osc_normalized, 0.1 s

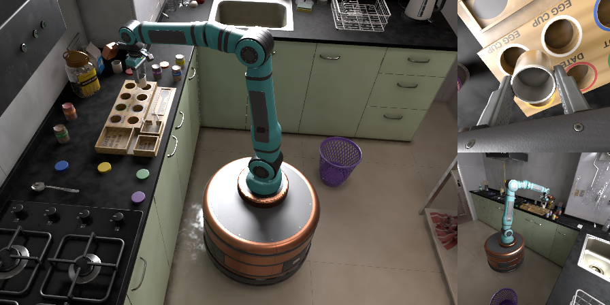R 224 623 931, -1 0 -100, -98 21 1, 47. Base. Camera -1121 21 1953, 68 9 -73, 15 -99 2

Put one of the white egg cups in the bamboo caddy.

[0.019, -0.004, -0.043, 0.000, 0.000, 0.000, 0.18, 0.000, 0.000, 0.000]
